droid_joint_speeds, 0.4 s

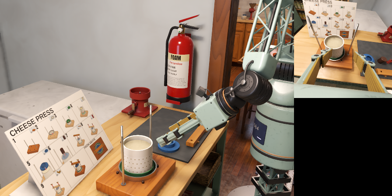R joints -48 38 109 -69 54 -40, 721 390 1071, 61 -45 -66, -61 -79 -1, 91. Torso joints 155. Base. Camera 938 1283 1582, -14 -92 -38, -99 15 1

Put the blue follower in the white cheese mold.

[0.08, 0.01, 0.49, -0.50, -0.11, 0.63, 0.55, 0.000, 0.000, 0.000, 0.000]
